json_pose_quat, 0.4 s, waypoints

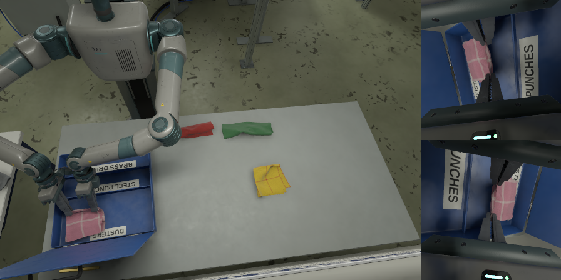R 685 -248 924, 49 13 -86, 86 6 50, 4. L 678 -144 925, 50 -5 -87, -87 -6 -49, 3. Base. Camera 964 276 2045, -45 8 -89, 11 99 4
{"right": {"position": [0.685, -0.248, 0.924], "rotation": [0.144, 0.648, 0.715, 0.220], "gripper": 0.004}, "left": {"position": [0.678, -0.144, 0.925], "rotation": [0.159, -0.699, 0.666, -0.205], "gripper": 0.003}, "base": [0.000, 0.000, 0.000]}

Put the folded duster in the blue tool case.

{"right": {"position": [0.664, -0.250, 0.908], "rotation": [0.142, 0.649, 0.715, 0.219], "gripper": 0.006}, "left": {"position": [0.658, -0.146, 0.909], "rotation": [0.158, -0.700, 0.666, -0.204], "gripper": 0.000}}
